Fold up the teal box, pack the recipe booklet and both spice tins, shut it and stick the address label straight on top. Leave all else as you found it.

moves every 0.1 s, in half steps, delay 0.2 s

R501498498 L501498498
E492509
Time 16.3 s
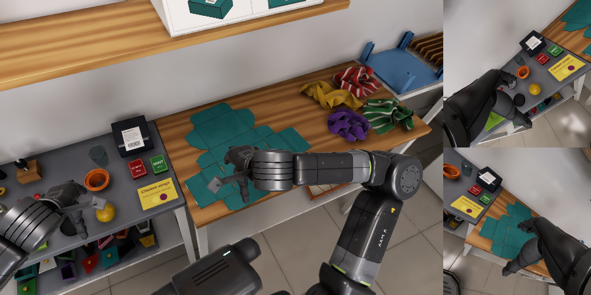C553 R510654341500600500467500594096t515488623i521606624m504606625r487607622l472604602e592631331 L417661321500600500533500406096t515512623i521394624m504394625r487393622l472396602e378649246

E475531
E457553
E451560
E462546
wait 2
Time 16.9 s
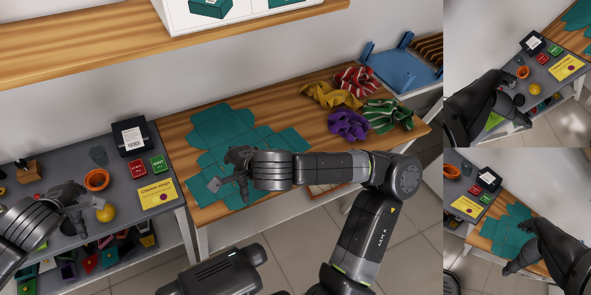C553 R510654341500600500467500594096t515488623i521606624m504606625r487607622l472604602e592631331 L416661321500600500533500406096t515512623i521394624m504394625r487393622l472396602e378649246

hold
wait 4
Lr500501500
Li501500500m501500500r500518501l500505503
Li502500500r500547490l503533506
Li502500500m502500500r502563461l507560489
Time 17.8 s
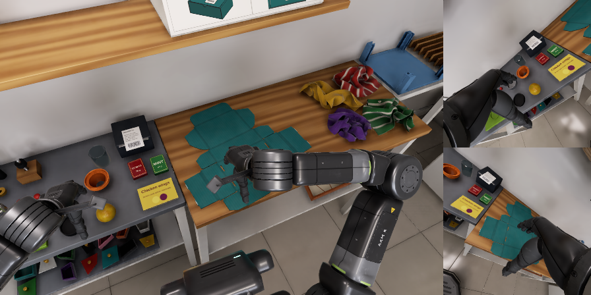C553 R510654341500600500467500594096t515488623i521606624m504606625r487607622l472604602e592631331 L416661321500600500533500406096t515512623i521394624m504394625r487394622l472396602e378649246

Lr503545449l507558460
Lr502519457l502530455
Ll501506469
Lr500500494l500498490
Lr500500497l501500495
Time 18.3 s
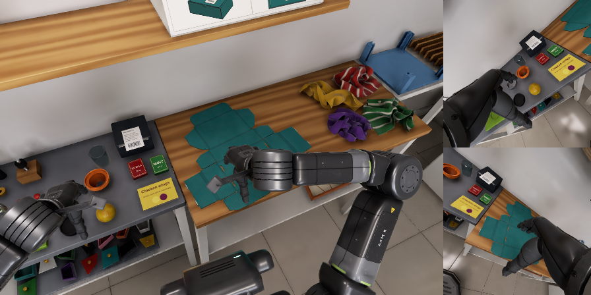C553 R510654341500600500467500594096t515488623i521606624m504606625r487607622l472604602e592631331 L416661321500600500533500406096t515512623i523394624m506394625r490460570l478462567e378649246

Ri499500500m500495500r500499500 Ll501500498
Ri497500500m500471496r500482501l500495503 Lr500500499
Ri495500500m501446477r501452490l503467506
Ri495500500m502447460r502437461l507440489
Rm502468455r502456449l507442460
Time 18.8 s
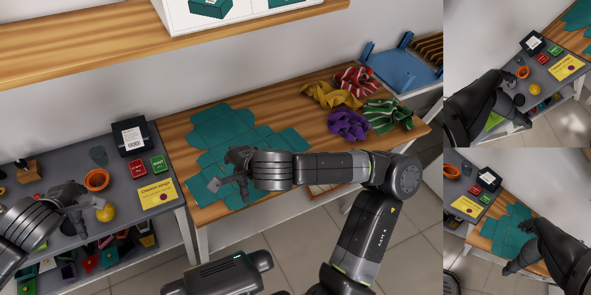C553 R510654341500600500467500594094t515488623i519606624m504588624r487596623l472601604e592631331 L416661321500600500533500406096t515512623i523394624m506394625r490460566l479461560e378649246

Rr501482459l502470454
Rr501497483l500495470
Rm500500496r501500496l501501489
Rr500500496l501500496
B500498500
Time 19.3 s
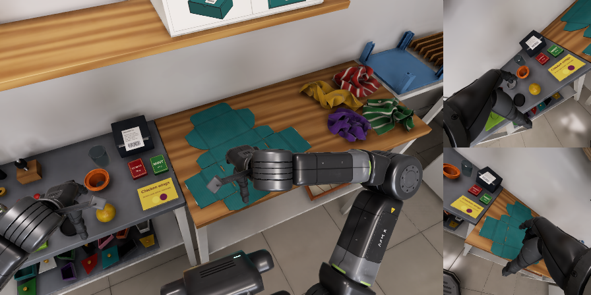C553 R510654341500600500467500594072t515488623i515605624m506544575r490540570l478539563e592631331 L416661321500600500533500406096t515512623i523394624m506394625r490460566l479461560e378649246

Rr500500498 B500490501
Rr500500499 B500479503
Rr500500499 B500468504
B500458505
B500449506
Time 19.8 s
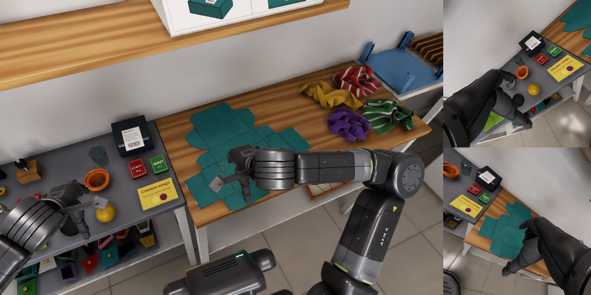C553 R514654342501600500467500594072t515488623i515605624m506544574r490540567l479539560e599631334 L420661322501600500533500406096t515512623i523394624m506394625r490460566l479461560e385649248

B500441508
B500437508
B500433508
B500431508
B500431509
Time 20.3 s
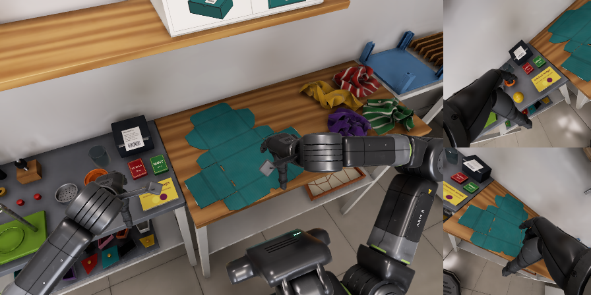C553 R540654353500600500464500593072t515488623i515605624m506544574r490540566l479539560e626631346 L447661330500600500536500407096t515512623i523394624m506394625r490460566l479461560e414649255

B500433508
B500437508
L499498497 B500442507
B500450506
B500458505
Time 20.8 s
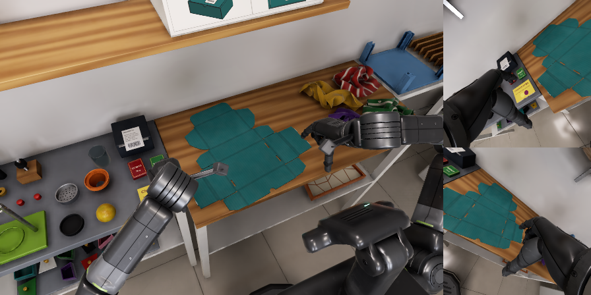C553 R570654365500600500461500592072t515488623i515605624m506544574r490540566l479539560e654631361 L477661340500600500539500408096t515512623i523394624m506394625r490460566l479461560e446649263

B500469504
B500480503
B500491501
hold
hold
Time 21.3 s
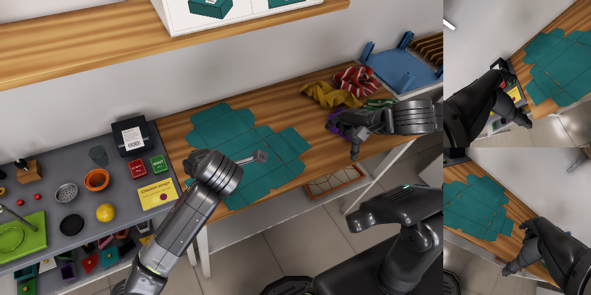C553 R584654372500600500460500592072t515488623i515605624m506544574r490540566l479539560e666631368 L493661345500600500540500408096t515512623i523394624m506394625r490460566l479461560e459649267

hold
hold
hold
hold
hold
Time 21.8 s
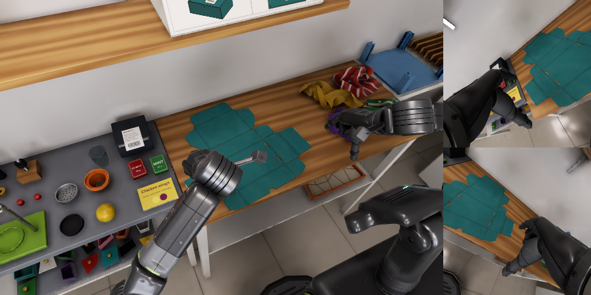C553 R584654372500600500460500592072t515488623i515605624m506544574r490540566l479539560e666631368 L492661345500600500540500408096t515512623i523394624m506394625r490460566l479461560e459649267

hold
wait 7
R487518531498496499500t500501500i500496501 L501504513504516502500t500499500i501503501m500501500
R472538564496492498500t500506502i500488502 L498512530505532504500t500494501i501508501m500507500
R462552588494490498500t500511501i500483497 L496518540507542505500t500489501m500512500
R461550590494488498500t500514501i500486495 L495518541507542505500t500492501i500505500m500505500
